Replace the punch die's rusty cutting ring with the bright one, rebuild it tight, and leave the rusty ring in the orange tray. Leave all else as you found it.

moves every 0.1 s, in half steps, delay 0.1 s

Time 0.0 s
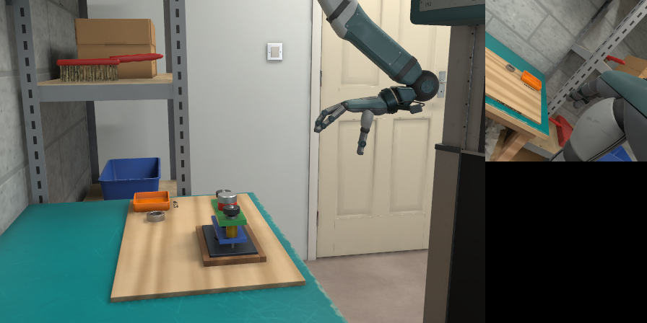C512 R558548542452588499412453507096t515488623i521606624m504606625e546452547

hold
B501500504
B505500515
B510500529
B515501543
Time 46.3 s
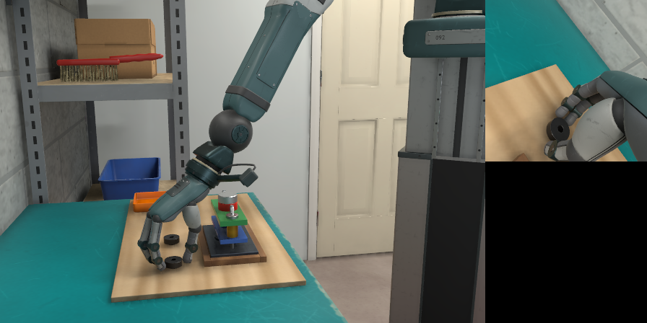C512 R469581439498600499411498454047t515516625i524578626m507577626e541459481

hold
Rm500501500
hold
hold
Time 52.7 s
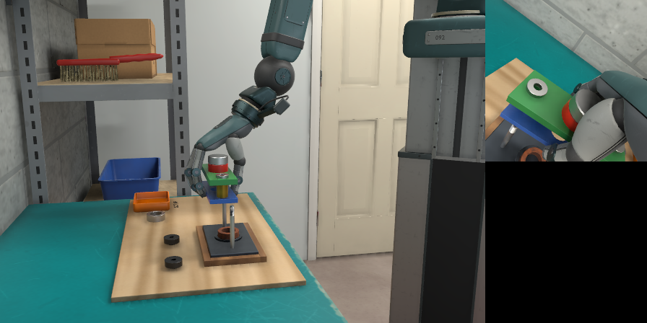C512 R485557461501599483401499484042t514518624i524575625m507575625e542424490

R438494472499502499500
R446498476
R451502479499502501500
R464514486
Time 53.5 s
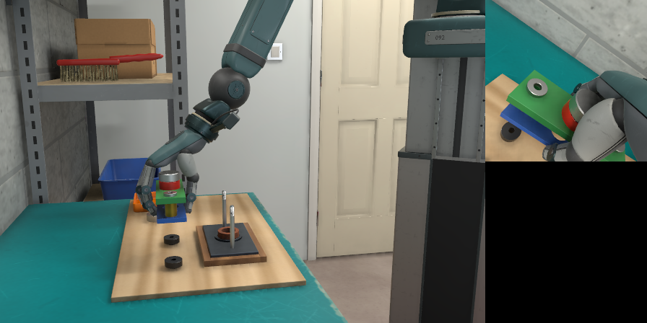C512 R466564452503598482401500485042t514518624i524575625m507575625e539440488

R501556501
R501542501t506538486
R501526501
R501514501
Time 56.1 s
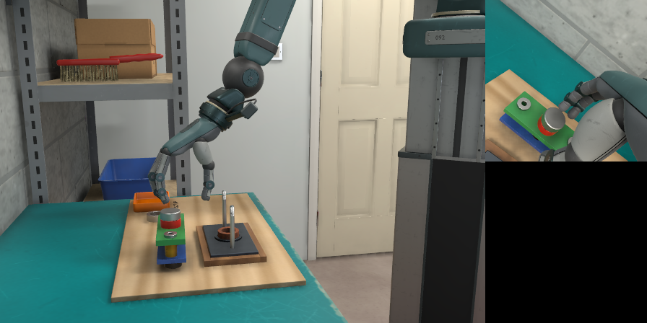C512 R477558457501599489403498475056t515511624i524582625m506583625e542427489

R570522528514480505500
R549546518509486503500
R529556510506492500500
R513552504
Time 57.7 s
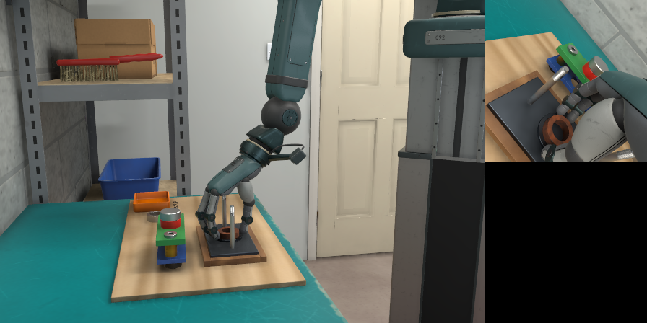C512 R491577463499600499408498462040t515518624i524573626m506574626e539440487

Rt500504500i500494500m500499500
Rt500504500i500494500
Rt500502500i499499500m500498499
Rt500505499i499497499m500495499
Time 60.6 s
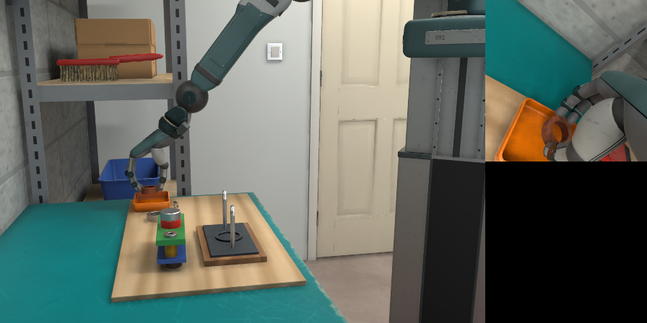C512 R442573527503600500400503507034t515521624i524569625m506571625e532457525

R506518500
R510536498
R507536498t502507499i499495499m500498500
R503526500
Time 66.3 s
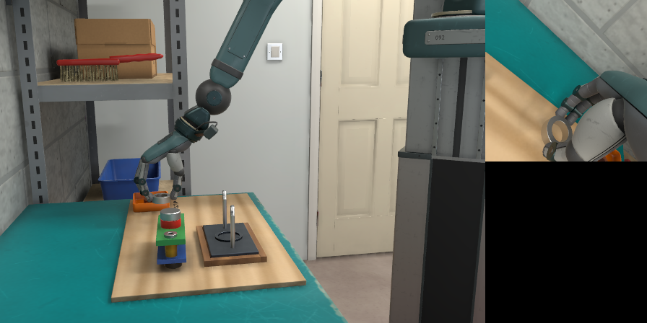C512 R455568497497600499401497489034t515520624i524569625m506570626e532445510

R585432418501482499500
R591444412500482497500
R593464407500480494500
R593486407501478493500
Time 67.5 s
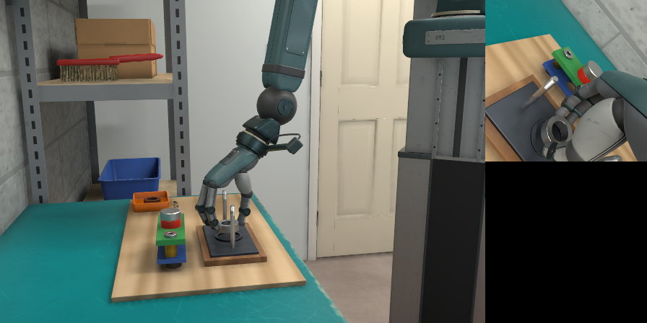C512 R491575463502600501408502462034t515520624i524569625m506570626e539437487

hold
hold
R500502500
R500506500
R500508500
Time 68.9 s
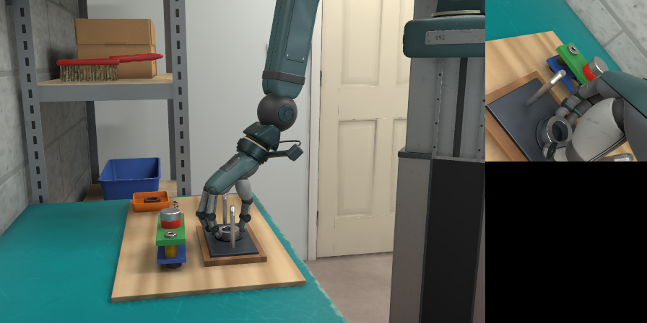C512 R491577463502600501408502462034t515520624i524569625m506570626e539439487

R500502500
hold
R500502500
hold
Rt499507499i500497500
hold
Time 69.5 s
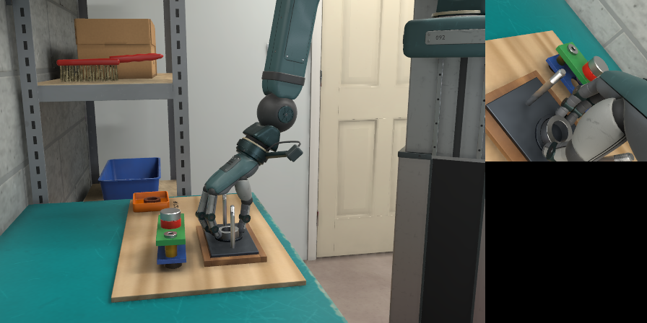C512 R491577463502600501408502462034t516520624i524569625m506570625e539439487

Rt499505499i500498500m500497499
Rt500502500i500499500m500499500
Rt501499500i500501500m500501500
Rt501497500i500504500m500503500
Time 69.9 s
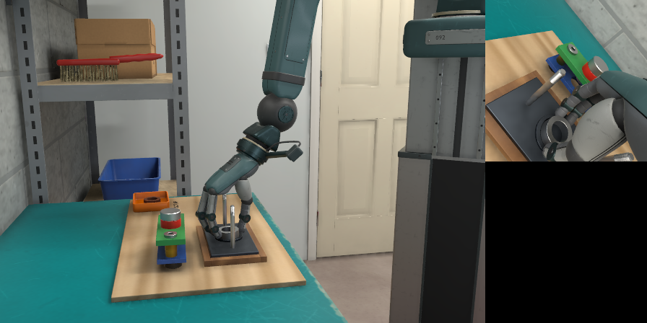C512 R491577463502600501408502462035t515519624i524569626m506570625e539439487

Rt500495500i500506500m500506500
Rt500486500i500516500m500517500
Rt500491500i500513500m500519500
Rm500512500
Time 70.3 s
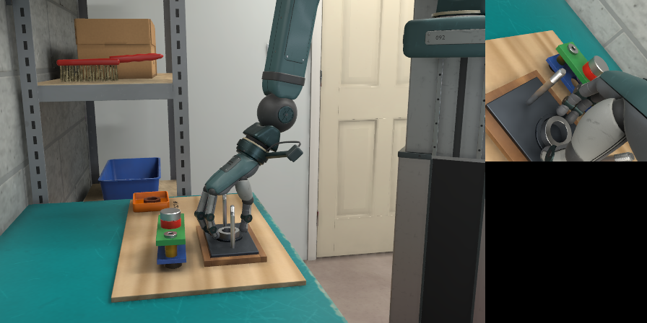C512 R491577463502600501408502462055t515510625i524580626m506581626e539439487

Rm500502500
Rm500497500
hold
hold
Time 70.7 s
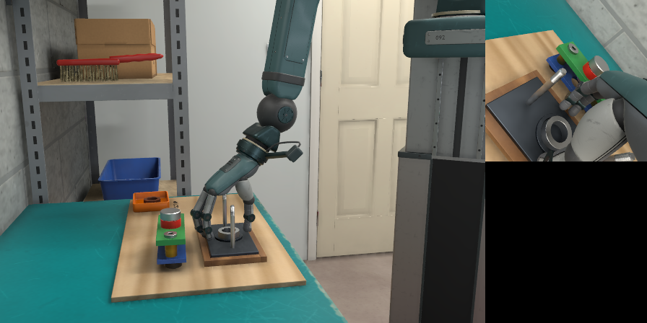C512 R491577463502600501408502462063t515508624i524585626m506587625e539439487

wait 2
R501496499
R501474499
R500448500
R496426499
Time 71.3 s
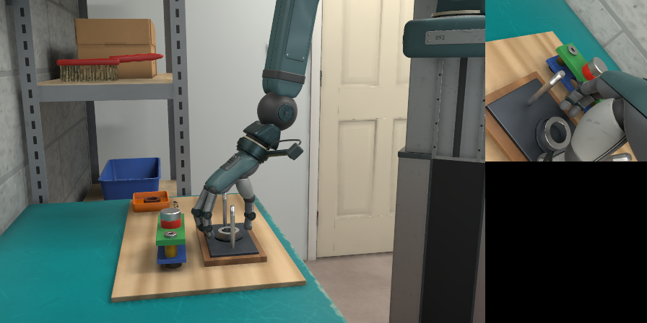C512 R491573463502600501408502462062t515508624i524585626m506586625e540434487

R489418495497504500500
R468438487493510499500
R444464478487518499500
R418486467483524498500
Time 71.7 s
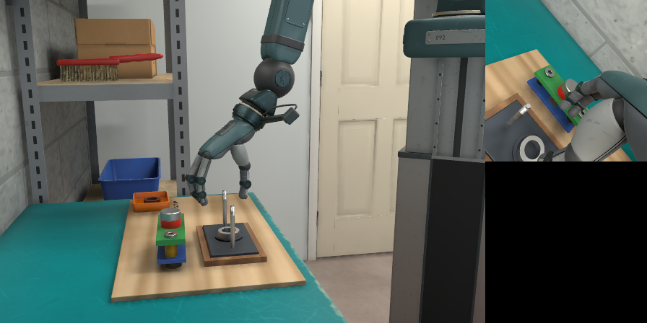C512 R486558461502600497406500466062t515508624i524585626m506585625e542425489

R408498463480526498500
R423500468482522499500
R447500478486516500500
R471498490492510500500
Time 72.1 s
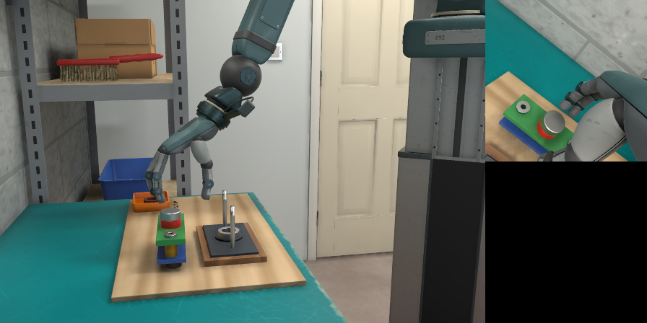C512 R470558454502599484402499482062t515508624i524585626m506585625e540432488

R491500497
hold
hold
R500518500t500499500i500501500m500501500
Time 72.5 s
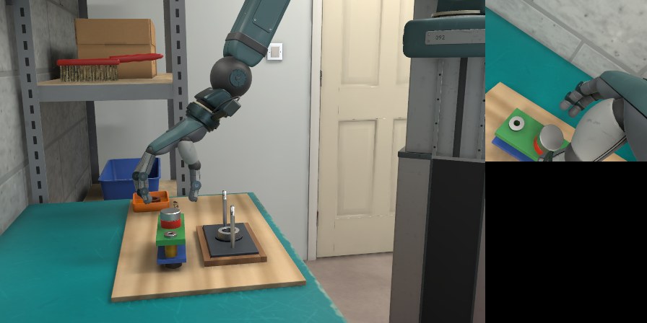C512 R466557452501598481401499486062t515508624i524585626m506585625e540434488

R497538500
R497558500
R499568501
R500568500
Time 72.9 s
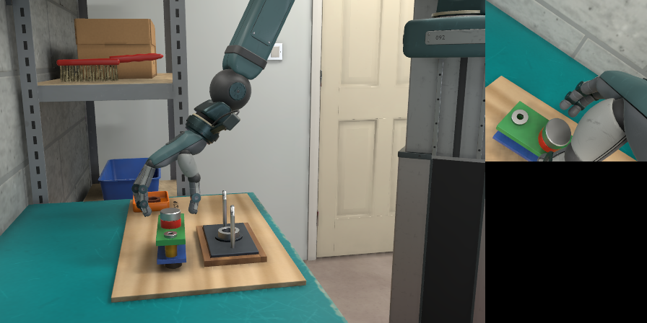C512 R466565452501598481401499486064t515507624i524586626m506586625e538441488

R500560500
R500546500
R501532501
R501514501
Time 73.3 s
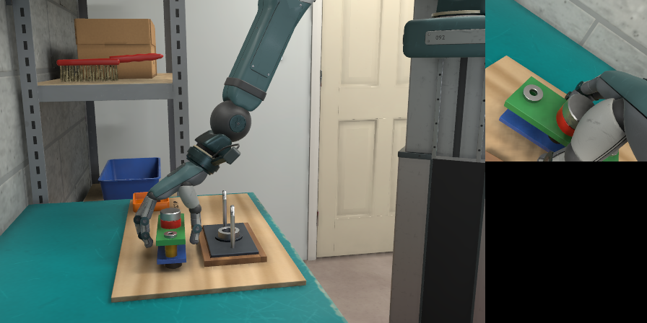C512 R466578452502598481401499486064t515507624i524586626m506586625e538453487

R500504500
hold
hold
Rt500505500i500496500m500495500
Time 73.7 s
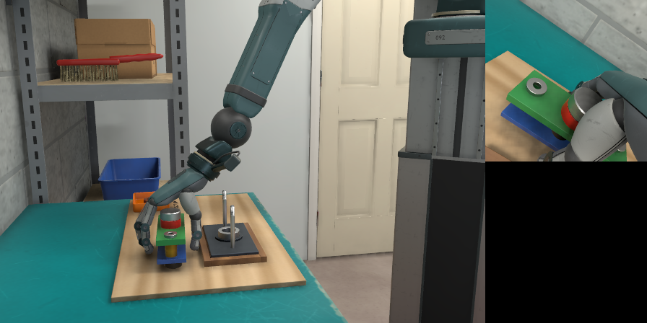C512 R466580452501598481401499486064t515507624i524586626m506586625e538455487

hold
Ri500496500m500495500
Rt500504500i500495500m500495500
Rt500504500m500495500
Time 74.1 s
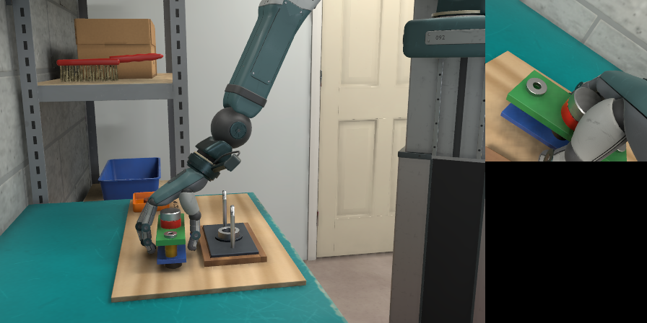C512 R466580452501598481401498486055t516512624i524582626m506581625e538455487

Rt500504500i500495500m500495500
Rt500504500i500495500m500495500
Rt499504500i500494500m500495500
Rt499500500i500499500m500499500
Rt501514498i499493499m500494498
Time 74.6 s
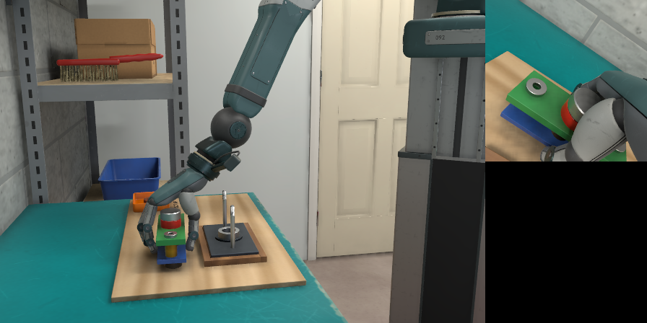C512 R466580452501598481401498486043t516518624i524575626m506575625e538455487

R501500501t502529493i498486497m500487496
Rt503539487i498480495m499481493
Rt503537488
Rt503538487i498478494m499479493
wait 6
R499498501
hold
hold
R499490501
R499482501
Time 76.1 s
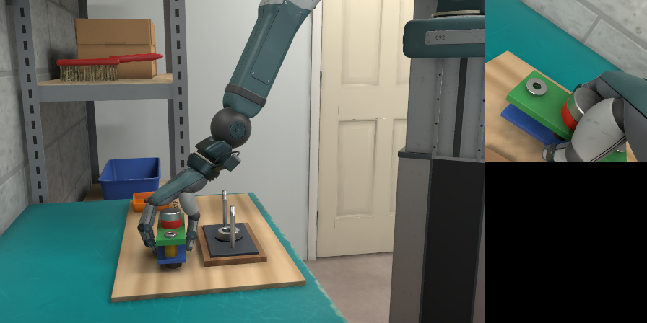C512 R466580452501598481401499486041t515518624i524575625m506575625e538455488

R499468501
R500456500
R500440500
R500430500
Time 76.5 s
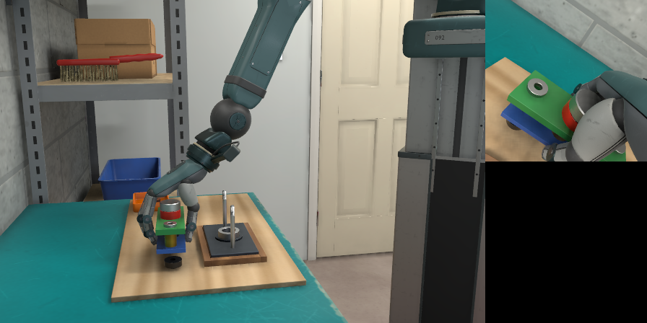C512 R466575452501598481401498486042t515518624i524574625m506575625e538450488

R503432503
R507442504
R516454507
R524468509501498501500
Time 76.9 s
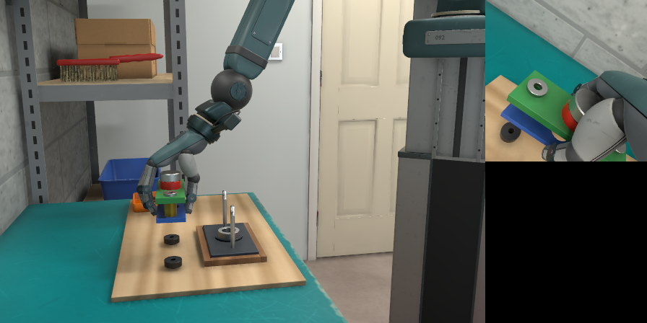C512 R467562453501598481401498486042t515518624i524574625m506575625e539437488

R537480516
R549490521
R557496527503498500500
R560498526
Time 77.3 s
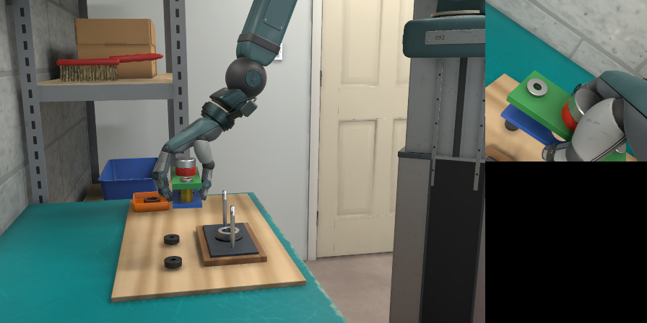C512 R474558456500598481401498486042t515518624i524574625m506575625e541429489

R559498525503498500500
R554498524
R543498519t505539487i498479495
R532498513500498500500
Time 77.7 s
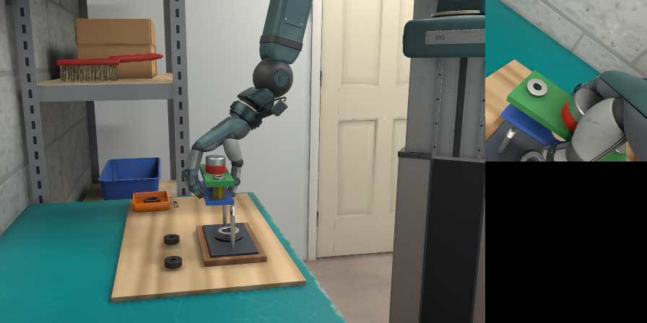C512 R488558462500599483401497484042t515518624i524574625m506574625e542424490

R516498507
R504496501
hold
hold
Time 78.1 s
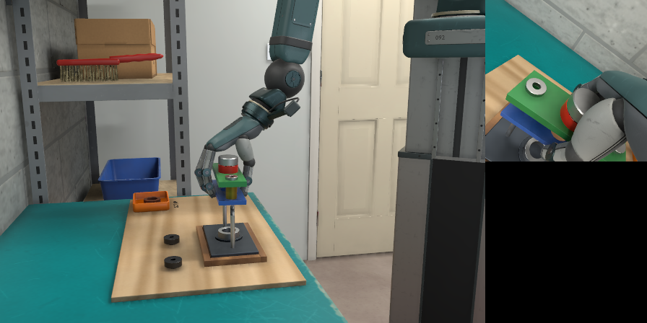C512 R491558464500599483401497483042t516518625i524574626m506574625e542423490

R500496500500500500500
hold
hold
hold
R503500500501498499500
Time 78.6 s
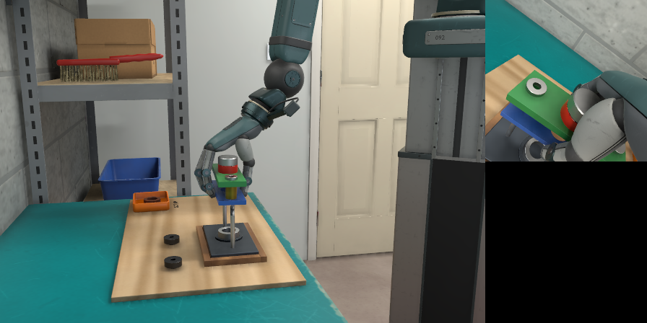C512 R491558464500599483401497483042t516518625i524574626m506574625e542423490

R501504499
R500502500503498500500
hold
R501498501500500500500
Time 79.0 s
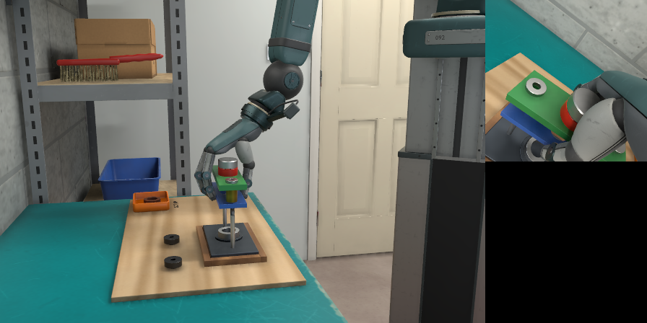C512 R491560463501599485402498482042t516518625i524574626m506574625e542424490

R501502501
R500504500
R500502500t503539486
hold
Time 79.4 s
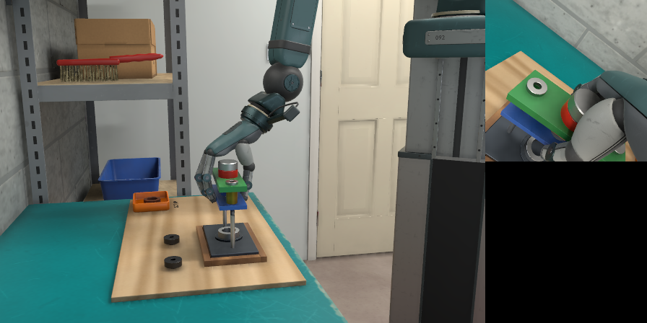C512 R491561464501599485402498482042t516518625i524574626m506574625e542425490

hold
hold
hold
R501498499
R501502499499500501500
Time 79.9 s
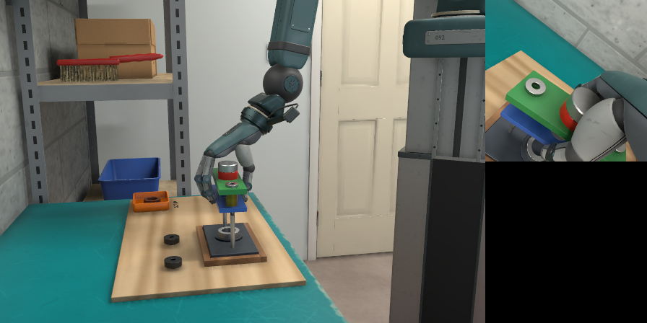C512 R491561463501599485402498482041t516518624i524574626m506574625e542426490

R501506499
R501506501
R501502501
hold
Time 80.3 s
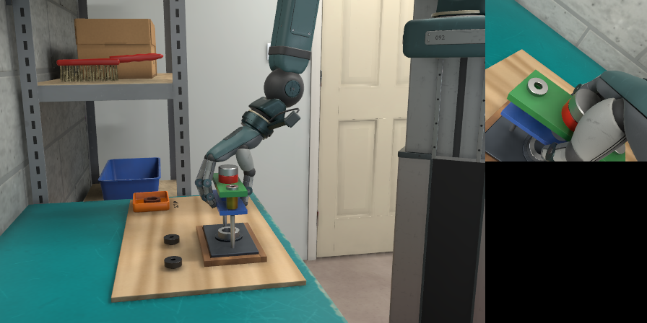C512 R491563463500599484402498482041t516518624i524574626m506574625e541427489

hold
hold
hold
hold
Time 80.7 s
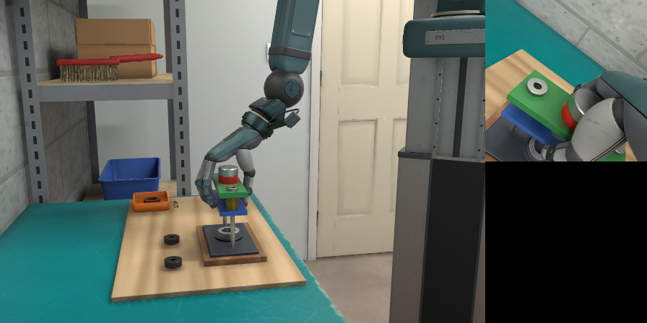C512 R491563463500599484402497482041t516518624i524574626m506574625e541427489

Rt502539487
hold
hold
hold
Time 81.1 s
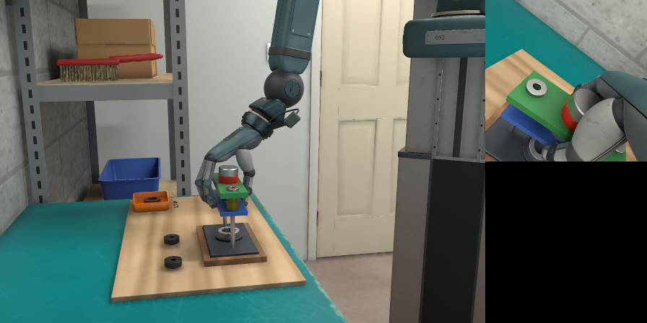C512 R491563463500599484402497482041t515518624i524574626m506574625e541427489

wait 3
R500498500499502499500
R500502500
R500504500500502497500
R500502500
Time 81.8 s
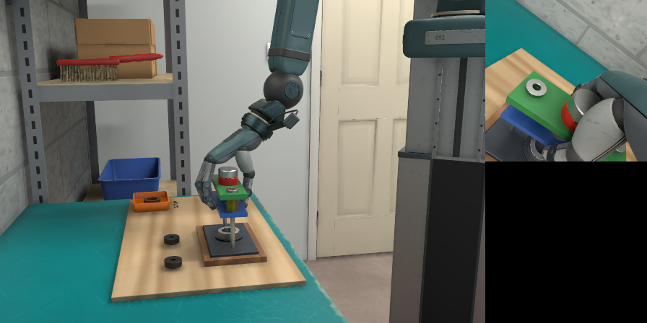C512 R491564463501599484401498483041t515518624i524574626m506574625e541428489

R500498500500500500500
R501498499
hold
R501496501
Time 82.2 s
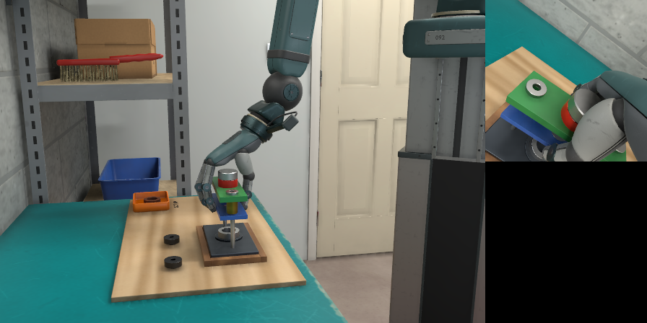C512 R491565463502599484401499483041t515518624i524574626m506574625e541429489

R500496503
R500498503
R500498500
hold
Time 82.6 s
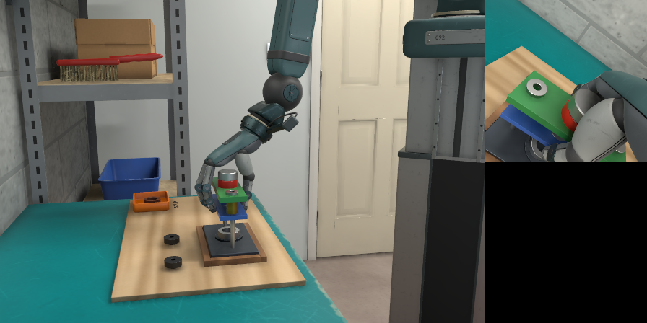C512 R491565463502599484401499483041t515518624i524574626m506574625e541429489

R500498500t505539487
hold
R500500500
R500502500
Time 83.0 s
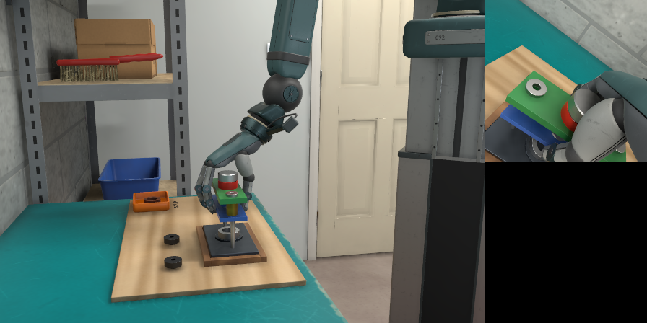C512 R491566463502599484401499483041t515518625i524574626m506574625e540430489

R500504500
R500502500
hold
hold
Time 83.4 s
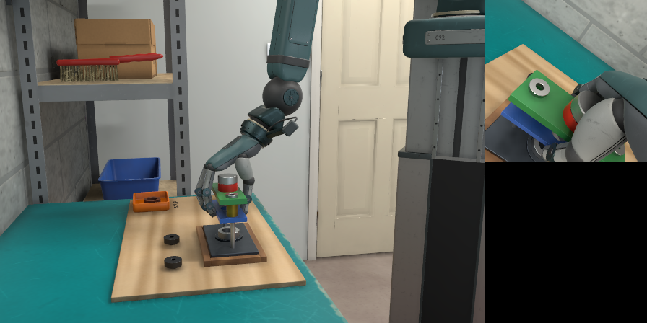C512 R491567463502599484401499483041t515518625i524574626m506574625e540431489

hold
hold
R501500501
R500502503
R500508503
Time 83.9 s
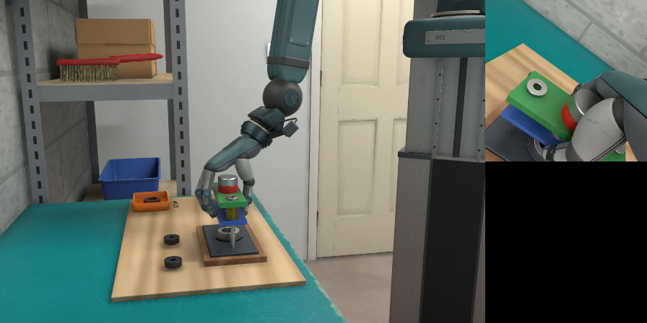C512 R491568463502599484401499483041t515518625i524574626m506574625e540432489

R501512501
R500514500
R500514500
R501514501
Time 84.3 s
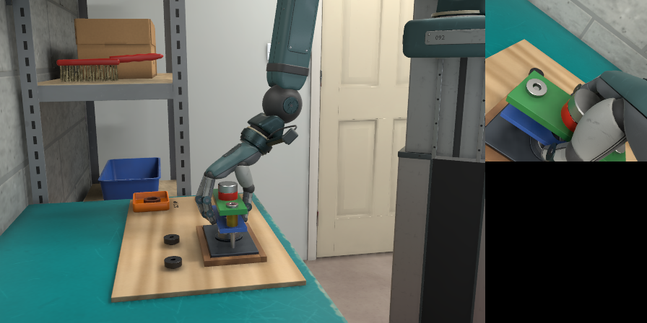C512 R491571463502599484401499483042t515518625i524574626m506574625e539435489

R501514501500502500500
R500512500
R500512500499502501500
hold
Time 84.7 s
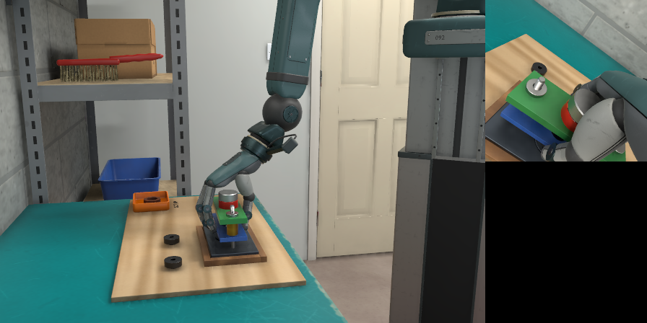C512 R491575463502599483401499484041t515518625i524574626m506574625e539438489

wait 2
R501500501t503531491i499484496m500485495
Rt501511498i500495499m500495498
Rt500499500i500501500m500501500
Rt500497500i499503500m500503500
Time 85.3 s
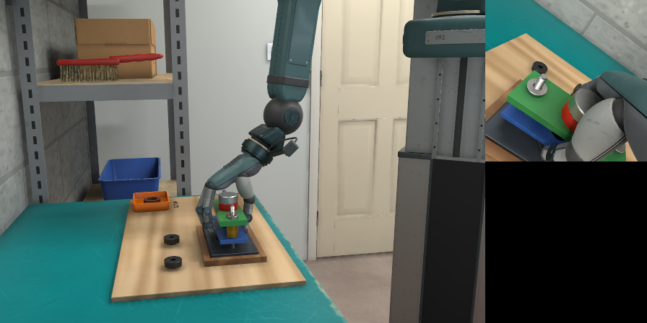C512 R491576463501598483401498484043t515517624i524575626m507575625e538440488

Rt500495500i499505500m500505500
Rt500492500i500508500m500508500
Rt500495500i500505500m500505500
Rt500499500i500501500m500501500
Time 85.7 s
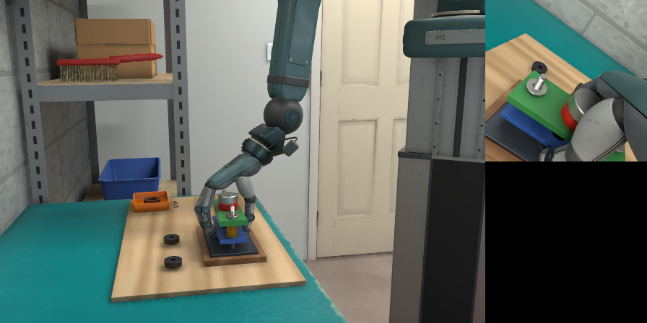C512 R491576463501598483401498484057t515510625i524582626m507582626e538440488

R500496500t500502500
R500474500
R500448500t500502500
R499422499
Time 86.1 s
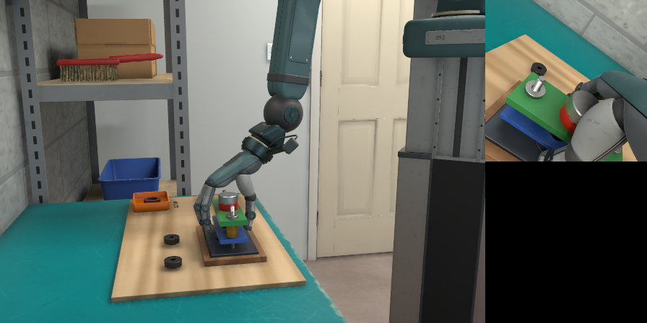C512 R491574463501598483401498484056t515511625i524582626m507582626e539437489

R496412496501498499500
R484430479506492500500
R466458460509484503500
R447482439513476504500
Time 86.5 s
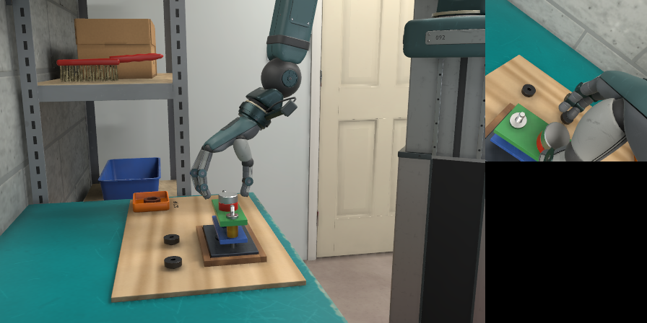C512 R488556461501599485402498480055t515512625i524581626m507582626e543422489

R434496424517468505500
R433514423516470507500
R441532434511476505500
R456558450507484504500
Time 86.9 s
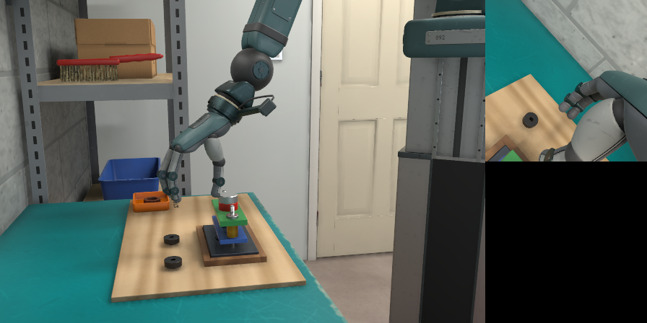C512 R474557445500600497409499459055t515512625i524581626m507582626e542433483

R472576468503492503500
R487568482
R494548492
R497524497
